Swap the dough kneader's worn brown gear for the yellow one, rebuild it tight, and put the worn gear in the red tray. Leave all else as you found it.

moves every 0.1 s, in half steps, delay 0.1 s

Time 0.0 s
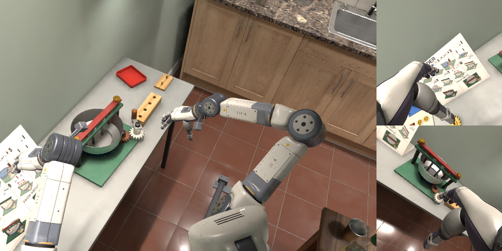C547 R533748463500600500408500539096t515488623i521606624m504606625r487607622l472604602e617668412 L431722388500600500592500461096t515512623i521394624m504394625r487393622l472396602e455706302

hold
R500496500 L500496500
R500486500e500486500 L500486500e500486500
R500472500e500472500 L500472500e500472500
R500460500e500460500 L500460500e500460500
R500452500e501456498 L501450498e502454501
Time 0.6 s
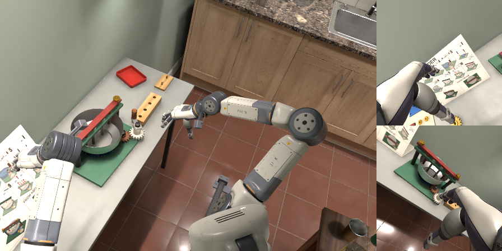C547 R533744463500600500408500539096t515488623i521606624m504606625r487607622l472604602e617663412 L431718388500600500592500461096t515512623i521394624m504394625r487393622l472396602e455701302

R500446500e502454496 L500446500e502450501
R500448500e502454496 L500448500e502452501
R500456500e500456500 L500458500e500458500
R500460500e499458502 L500460500e500458500
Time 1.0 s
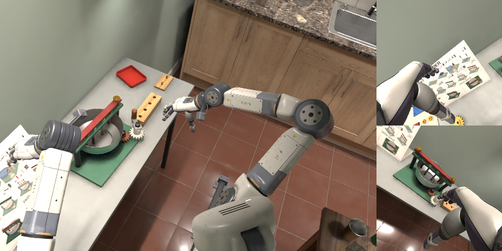C547 R533733463500600500408500539096t515488623i521606624m504606625r487607622l472604602e617654411 L431707388500600500592500461096t515512623i521394624m504394625r487393622l472396602e456691302

R500458500e500456500 L500458500e500458500
R500458500e500456500 L500456500e500456500
R500456500e500456500 L500456500e500456500
R500458500e499458502 L500458500e500456500
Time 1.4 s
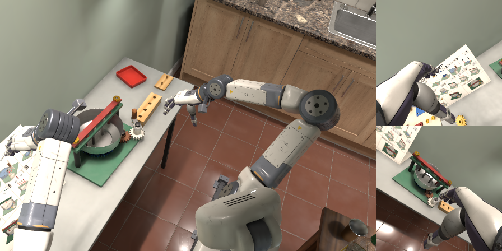C547 R533724463500600500408500539096t515488623i521606624m504606625r487607622l472604602e617645411 L431698388500600500592500461096t515512623i521394624m504394625r487393622l472396602e456682302

R500458500e500458500 L500458500e500458500
R500458500e500458500 L500458500e500458500
R500458500e500458500 L500458500e500458500
R500460500e500458500 L500460500e500458500
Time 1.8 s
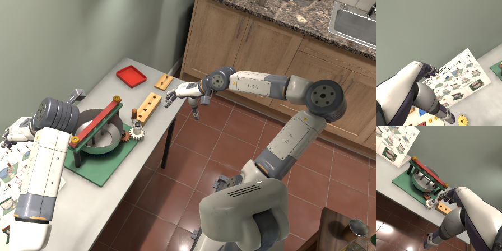C547 R533716463500600500408500539096t515488623i521606624m504606625r487607622l472604602e617636411 L431689388500600500592500461096t515512623i521394624m504394625r487393622l472396602e456673302

R500466500e499460502 L500466500e498464499
R500476500e498464506 L500476500e496470498
hold
hold
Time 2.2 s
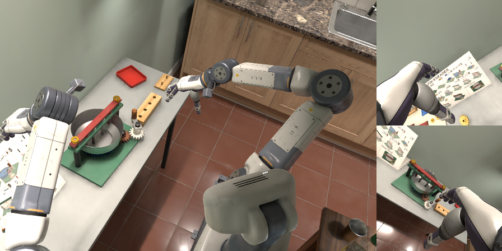C547 R533709463500600500408500539096t515488623i521606624m504606625r487607622l472604602e617630412 L432683388500600500592500461096t515512623i521394624m504394625r487393622l472396602e455668302

hold
hold
hold
hold
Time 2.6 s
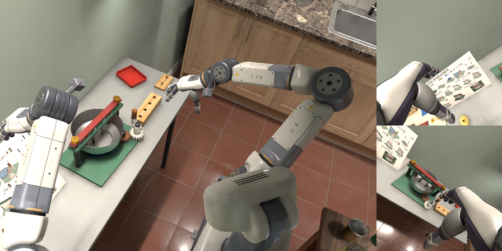C547 R533710463500600500408500539096t515488623i521606624m504606625r487607622l472604602e617630412 L431684388500600500592500461096t515512623i521394624m504394625r487393622l472396602e455668302

B500498500
B500492500
B500483500
B500473500
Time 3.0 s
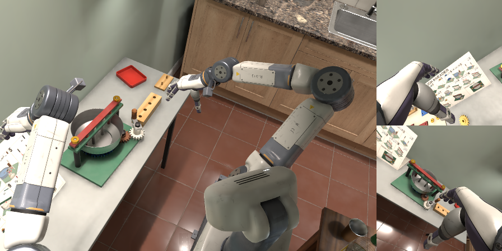C547 R533709465500600500408500539096t515488623i521606624m504606625r487607622l472604602e618630415 L432683390500600500592500461096t515512623i521394624m504394625r487393622l472396602e456668304

B500464500
B500457500
B501451500
B501445501
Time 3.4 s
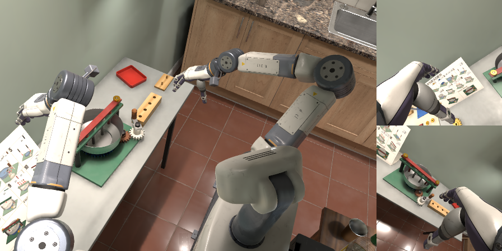C547 R540710482500600500408500539096t515488623i521606624m504606625r487607622l472604602e625630431 L439683407500600500592500461096t515512623i521394624m504394625r487393622l472396602e463668320

B500439501
B500435501
B500430500
B500428500
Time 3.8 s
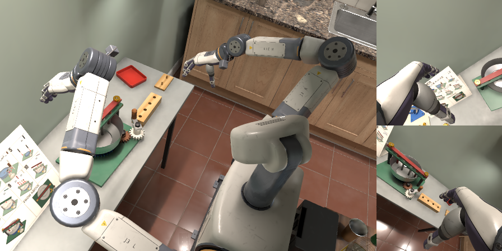C547 R550709507500600500408500539096t515488623i521606624m504606625r487607622l472604602e635630456 L449683431500600500592500461096t515512623i521394624m504394625r487393622l472396602e473668345

B500428500
B500428501
B500428501
B501430500
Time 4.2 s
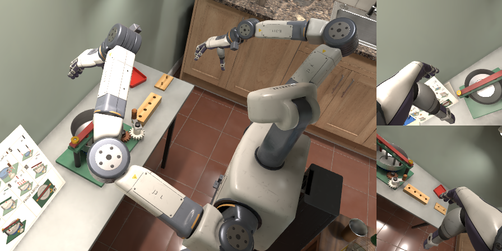C547 R562710535500600500408500538096t515488623i521606624m504606625r487607622l472604602e647630484 L461684459500600500592500462096t515512623i521394624m504394625r487393622l472396602e485668373

B500433500
B500437500
B500443500
B500448500
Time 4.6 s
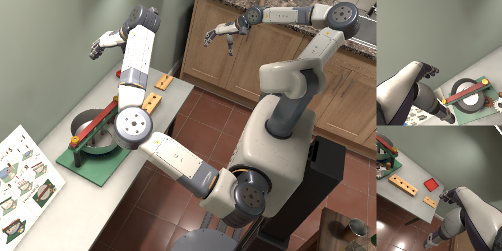C547 R573710560500600500408500539096t515488623i521606624m504606625r487607622l472604602e657630509 L472684485500600500592500462096t515512623i521394624m504394625r487393622l472396602e495668398

B500455501
B500463501
B500471500
B500479500
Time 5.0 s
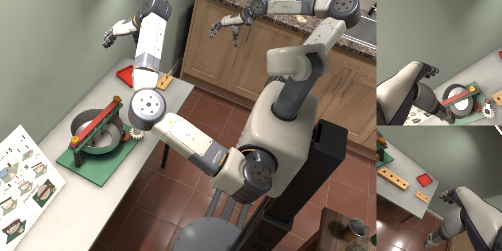C547 R579710575500600500408500538096t515488623i521606624m504606625r487607622l472604602e663630524 L478684500500600500592500462096t515512623i521394624m504394625r487393622l472396602e502668413

B500488500
hold
hold
hold
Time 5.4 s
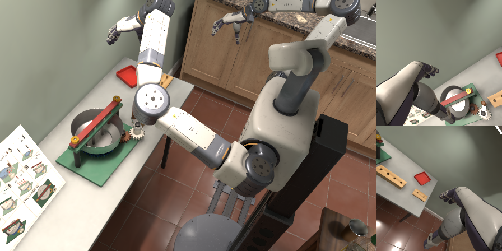C547 R580710578500600500408500538096t515488623i521606624m504606625r487607622l472604602e664630527 L479684502500600500592500462096t515512623i521394624m504394625r487393622l472396602e503668415

hold
hold
hold
hold
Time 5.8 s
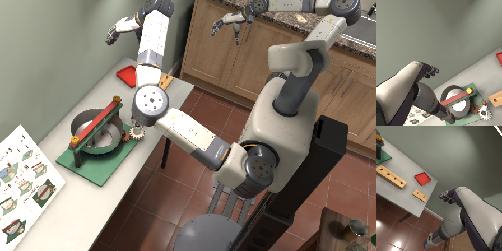C547 R580710578500600500408500538096t515488623i521606624m504606625r487607622l472604602e664630527 L479684502500600500592500462096t515512623i521394624m504394625r487393622l472396602e503668415

hold
hold
hold
Li499500500m500513500r500505501
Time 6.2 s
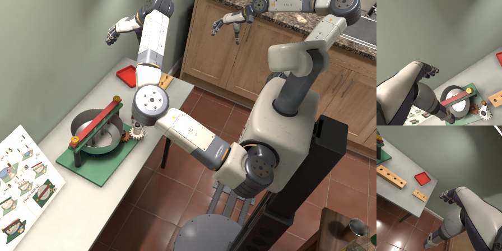C547 R579709577500600500408500538096t515488623i521606624m504606625r487607622l472604602e664630527 L479683502500600500592500462096t515512623i521394624m504394625r487393622l472396602e503668415

Li497500500m500539491r500528499l501515506
Li495500500m501556468r501560477l505546502
Li495500500m502546454r502558452l507563477
Lm502522460r505533448l506547454
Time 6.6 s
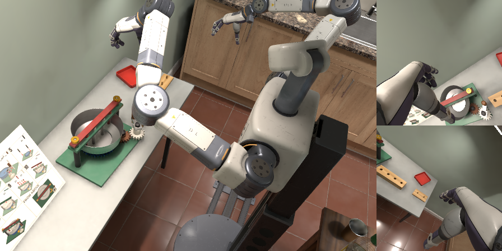C547 R579710578500600500408500538096t515488623i521606624m504606625r487607622l472604602e664630527 L479684502500600500592500462074t515512623i516395624m505451595r488453599l475443603e503668415

Ll504518458
Lr500500489l500500480
Ll501500496
Lr500500499l501500498
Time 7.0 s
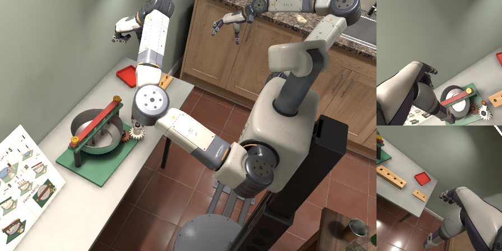C547 R579710578500600500408500538096t515488623i521606624m504606625r487607622l472604602e664630527 L479683502500600500592500462072t515512623i515395624m506456574r490460567l479462561e503668415

hold
Rm500497500 Ll500499498
Ri498500500m500480498r500487501l500497502
Ri496500500m501453483r500460494l502476507
Ri495500500m502444459r502439468l506444494
Rm502461454r503450451l507439465
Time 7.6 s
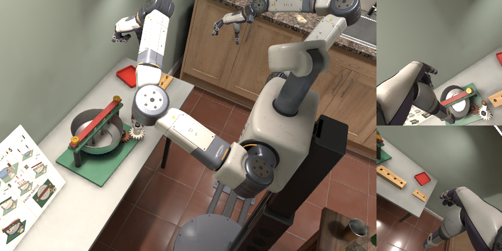C547 R579710578500600500408500538085t515488623i518605624m505570616r487577620l473588608e664630527 L479683502500600500592500462072t515512623i515395624m506456574r490460566l479461560e503668415

Ri498500500m501485468r502476457l504463454
Rr501495479l501491465
Rm500500496l500500488
Rr500500495l501501495
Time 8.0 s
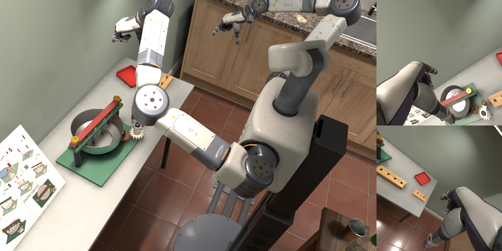C547 R579710578500600500408500538072t515488623i516605624m506543575r490540571l478538563e664630527 L479683502500600500592500462072t515512623i515395624m506456574r490460566l479461560e503668415

Rr500501495
hold
hold
hold
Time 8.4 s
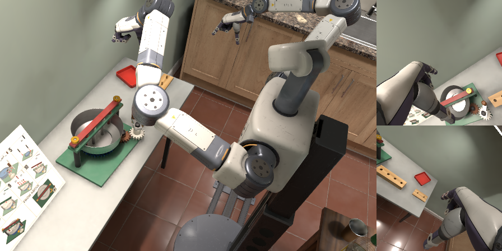C547 R579710578500600500408500538072t515488623i515605624m506544574r490540566l479539560e664630527 L479683502500600500592500462072t515512623i515395624m506456574r490460566l479461560e503668415

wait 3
R494502500498498504500
R482502497498498510500
R466504494496496520500e507520520
R452506491495494528500e508528527
R438506492494494536500e511542537
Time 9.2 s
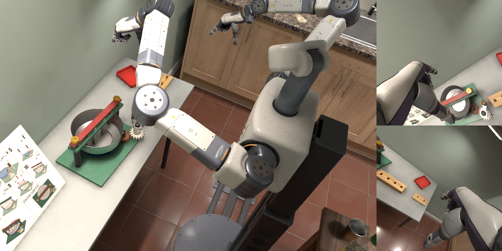C547 R573710576488599497407490536072t515488623i515606624m506544574r490540566l479539560e665634531 L479683502500600500592500462072t515512623i515395624m506456574r490460566l479461560e503668415

R428504492493498543500e513556547
R422500496494502545500e511566552
R418500499494506547500e506576559
R420504504492512546500e501584561
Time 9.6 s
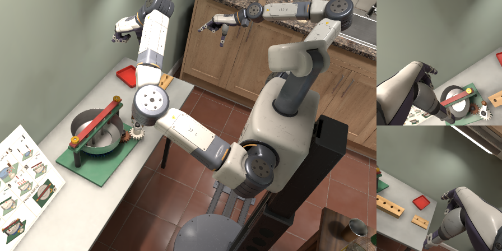C547 R558710575462592494413467536072t515488623i515606624m506544574r490540566l479539560e667646541 L479684502500600500592500462072t515512623i515395624m506456574r490460566l479461560e503668415

R420512504490520541500
R424526506487524531500
R426538500485526522500e472608562
R430554491484524508500e463612558
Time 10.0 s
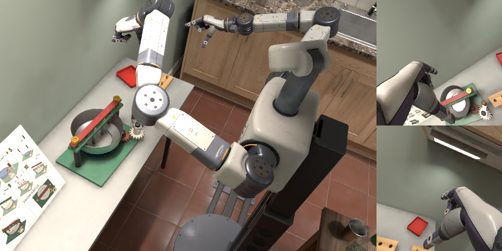C547 R542713576439579494430449551072t515488623i515606624m506544574r490540566l479539560e664666554 L479683502500600500592500462072t515512623i515395624m506456574r490460566l479461560e503668415

R435568475485520494500e450612553
R440572467490516483500e440600545
R445566465498512473500e430590538
R452562459506504466500e424582532
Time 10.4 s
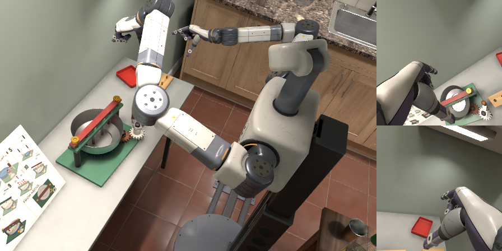C547 R527728571445583495435460565072t515488623i515606624m506544574r490540566l479539560e652687563 L479684502500600500592500462072t515512623i515395624m506456574r490460566l479461560e503668415

R459556448508496460500e420568527
R466550436507488457500
R472538430507482457500
R482534428508478460500
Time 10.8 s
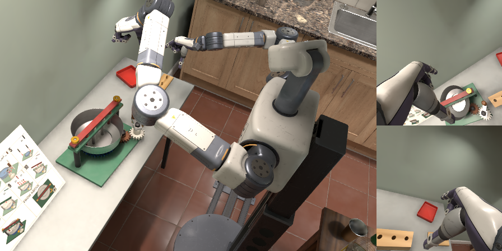C547 R521739558471596496421478558072t515488623i515606624m506544574r490540566l479539560e635699568 L479683502500600500592500462072t515512623i515395624m506456574r490460566l479461560e503668415

R489524433508476464500
R495516439507476468500e436514502
R497510449507480473500e447508502
R500506463504484480500e457502500
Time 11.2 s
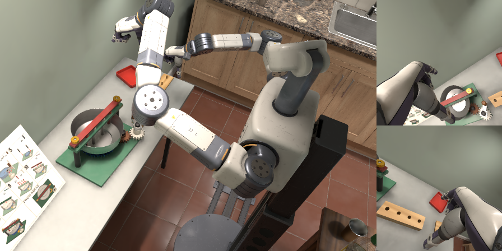C547 R520743547492600498411493545072t515488623i515606624m506544574r490540566l479539560e622703568 L479683502500600500592500462072t515512623i515395624m506456574r490460566l479461560e503668415

R501504477503488488500
R502500490500494494500
hold
R500500500
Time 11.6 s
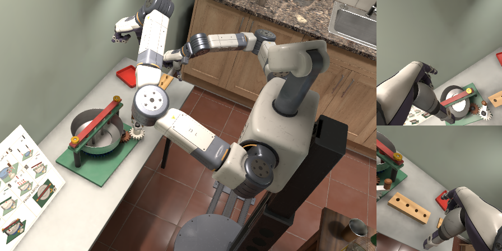C547 R521744543500600500408500538072t515488623i515606624m506544574r490540566l479539560e619703568 L479684502500600500592500462072t515512623i515395624m506456574r490460566l479461560e503668415

hold
hold
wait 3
R476502486500514500500t500502501i500498501 L487522484500510500500t500498501i500504501
R448506468500526500500t500512501i500489501 L473546465500522500500t500488502i500517502
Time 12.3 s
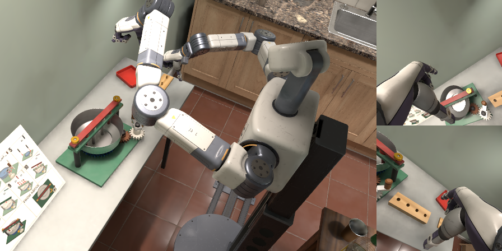C547 R520744542500600500409500541071t515488623i515605624m506544574r490540566l479539560e617704568 L479684501500600500591500460071t515512623i515396624m506456574r490460566l479461560e502669414

R427510452500534500500i500488501 L457568446500532500500t500488501i500517501
R419512449503538499500t500513501i500487500 L448576437501536498500t500487500i500513500
R422512448503540499500i500488500 L450580436501538498500t500492500i500511500
R424510449502540501500t500506498i500486500 L456580439500538500500i500511500e477562413
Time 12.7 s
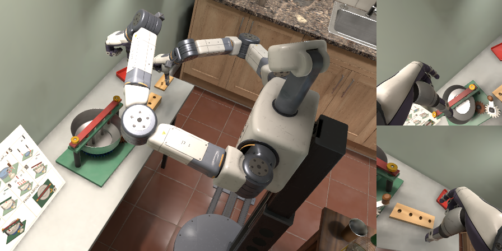C547 R506746534500600500420500561050t515502625i515590625m506544574r490540566l479539560e593711562 L470697491500600500581500442048t515498627i515413625m506456574r490460566l479461560e494682397

R427510452500540500500t500509499i500488500 L458578439500538500500t500496498i500505500e484558413
R425512452500540500500t500511500i500495500 L454578438500538500500t500491500i500504500e493558417
R423512451502540501500t500505500i500495500 L452580437501540498500t500489500i500502500e499556424
R421514450502540501500t501522497i502477495m500500498r500500498l500500498 L453582435501540498500t500495500i501507499l500500499
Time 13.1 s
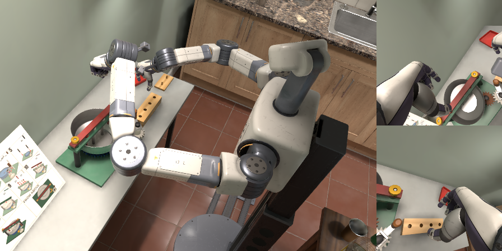C547 R491748524500600499441501581033t515512624i515578625m506544574r490540566l479539560e571714549 L461714479500600500562500422036t515490625i515422625m506456574r490460566l479461560e492694381

R423510451502540501500t500503500i500499500m500499500r500500499l500500499 L452578437500538500500t501479497i503524495m500500497r500500498l500500498
R427510452500540500500t500502500i500501500m500500501l500500501 L454578438502538501500t500497500i500499500m500501500r499500500l500500499
R434510456500536500500t499494501i498512502m500500501r500500501l500500501 L454578438502538501500t500486498i500508499m500500499r500500499
R444508464502530501500i499505501 L452578437500538500500t499507501i498487502m500500502r500500501l500500501
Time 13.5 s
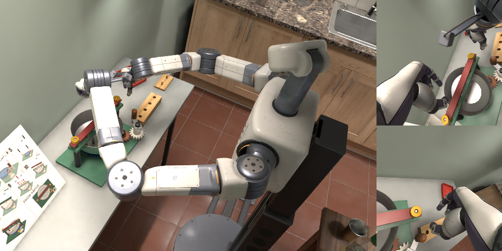C547 R475750514500600500466501594023t515519624i516572625m506543574r490540565l479539559e553714530 L452730466500600500538500408018t516477624i516433624m506457573r490460565l479461559e494704371

R465504479502518501500 L453580440500538500500
R488502493t500499500 L456576443500538500500m500500501
L463568448499534502500
L470550462499526502500
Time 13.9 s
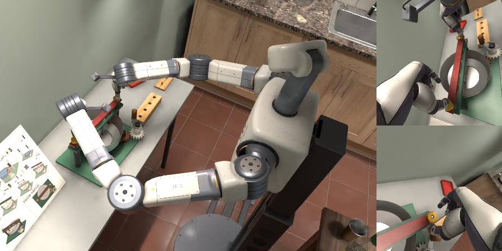C547 R469751510501600500476500597027t515518624i515576626m506544574r490540566l479539560e549713523 L442746453501600500513500401027t515482624i515424625m506456575r490460566l478461560e496710369

L483530478500516500500
hold
hold
hold
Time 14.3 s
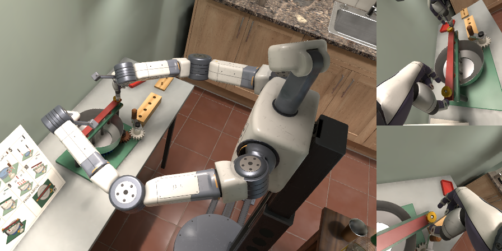C547 R469751510500600500476500597027t515517624i515576626m506544574r490540566l479539560e549713523 L439751449501600501503501400027t515483624i515424625m506457574r490460566l478461560e496711370

hold
R499518502 L500518500
R499534502e504508502 L497536501
R499538502 L497540503
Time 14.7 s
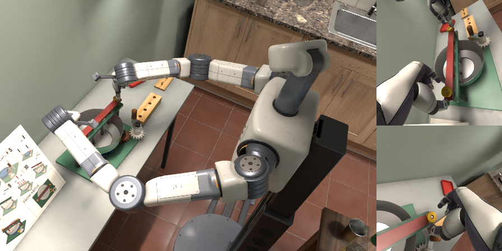C547 R469753510500600500476500597027t515517624i515576626m506544574r490540566l479539560e549714523 L439753449500600500503500400027t515483624i515424625m506457574r490460566l478461560e496713371

R499528502 L497528503
R500516500 L501514503
hold
hold
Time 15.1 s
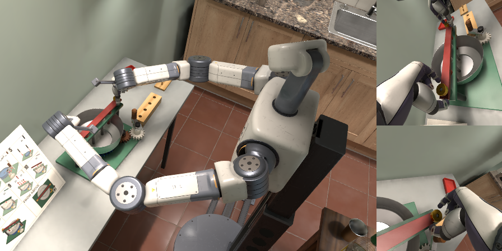C547 R469758511500600500476500597027t515517624i515576626m506544574r490540566l479539560e549715523 L439758450500600500503500400027t515483624i515424625m506457574r490460566l478461560e497715371

Rt500505500i500494500 Lt500494500i500505500
hold
Rt500505500i500494500 Lt500494500
Rt500504500i500494500 Lt500495500i500504500
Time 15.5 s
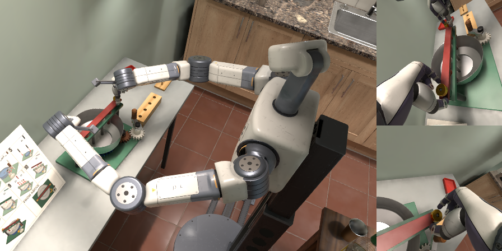C547 R469758510500600500476500597021t515521624i515571626m506543574r490540566l479539560e549715523 L439758450500600500503500400020t515478625i515428625m506457574r490460566l478461560e497715371

Rt500504500i500494500 Lt500496500i500504500
Ri500493500 Lt500496500i500504500
Rt500504500i500498499 Lt500495500i500504500
Rt500504499i500493498 Lt500495500i500504500
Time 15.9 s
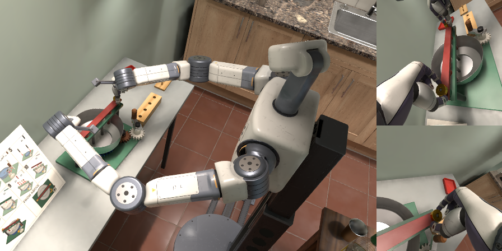C547 R469758511500600500476500597015t515525624i515567626m506543574r490540566l479539560e549715523 L439758450500600500503500400013t515473625i515433626m506457574r490460566l478461560e497715371

Rt501514496i502483495m500500498r500500498l500500498 Lt500499500i500501500
Rt502524492i504474490m500500497r500500497l501500497 Lt501489497i501511497m500500498r500500498l501500499
Rt502527491i505471489m500500497 Lt502478493i503521493m500500497r500500497l501500497
Rt502524492i505475490m500500497r500500497l501501497 Lt503471489i504527490m500500497
R500500500500496500500t501515496i503483495m500500497r500500497 L500500500500494500500m500500497r500500497l501500497
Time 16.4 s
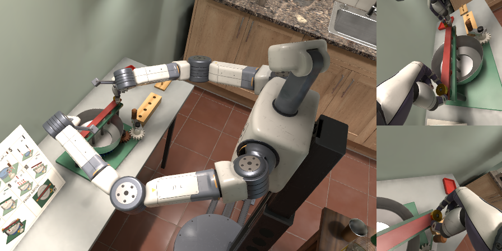C547 R469758511500600500476500597012t515527624i517564625m506544571r490540563l479539557e549715523 L439758450500600500503500400011t515471625i515434625m507457572r490460564l479461558e497715371

R498500499500470500500t504517495i500482493m500500497l500500498 L500500500499464502500t503471489i505527490m500500497r500500497l501500497
R498500499500442500500t505515496i498483494m500500497r500500497l500500498 L500500500499430502500m500500497e507498447
R503500499500426500500t505512497i500487496m500500497l500500498 L500500500500410500500m500500497r500500497l500500498e512508451
R503500499498422499500m500500497r500501497l500501498 L502500501501406498500t505472489m500500497l500500498e517538479
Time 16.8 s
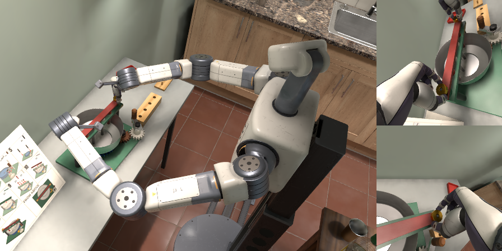C547 R469758511500600501452499588013t515526624i515564625m506544567r490540560l479540554e555716531 L439758450500600499534500406010t512470624i520435626m507456568r490460561l479461554e498715364

R500500500498422499500i502486496m500500497l500501498 L501500503500404500500t509472489m500500497r500499497e519554506
R500500500497418501500t501516496i503482495r500501498 L500500500500398500500
R501498498499424502500t500511498i502488497 L500498500499406502500t507481494i497518493l500499499
R502498501499454502500t500502499i500497499m500500501r500500501l500500501 L499498502499442502500t501496499i499504499m500500501r500501501l500500501
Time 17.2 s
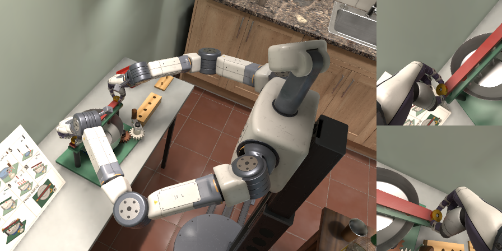C547 R469758511500600500412500548013t516527624i515565626m506544564r490541557l478541552e563715542 L439758450501600501586500449009t511470624i521435626m507456565r491460558l479461553e500723366

R500500500t500498500i500501500 Lt499501500i501499500l500500501
Rt500496500i500503500 Lt499502499i503497500
Rt500493500i500508500m500500502r500500501l500499501 Lt500507499i502493500m500500502r500500501l500500501
Rt499491500i500511499m500499503r500500502l501498503 Lt503513500i498487500m500500504r500500502l500500503
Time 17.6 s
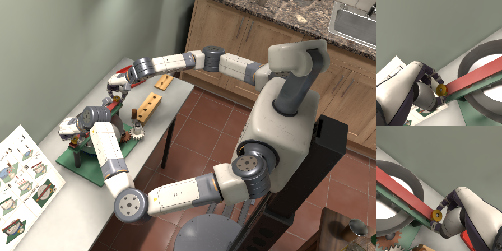C547 R469758510500600500407500536019t516523624i515570626m506544565r490541559l478541553e565716543 L439758450500600500593500464015t510475624i522431626m507456567r491461559l479461554e500723368

Rt499494500i500508499m500500507 Lt504510500i496491500m500500506r499499505l500500504
Ri500503500m500500506r500500502l501499503 Lt504505501i496496500m500500505
Rm500501505r500500502 Li496500500m500500504r500499503l500500503
Rl500500502 Li497501500r500500502
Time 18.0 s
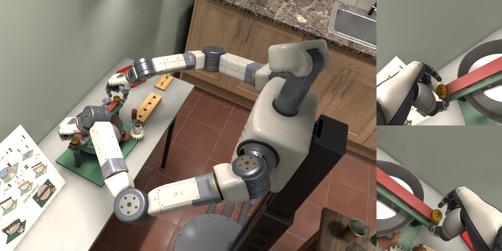C547 R469758510500600500407500536029t516517624i515577625m506543573r490541561l479539556e565716543 L439758450500600500593500464029t514484624i517423626m507457573r490460564l478461558e500723368

Rr500500502l500500502 Lt501499500r500500502
Rm500500501r500500502 Ll501500501
Rl500500502
Rt499498500i500502500r500500502
R513500495
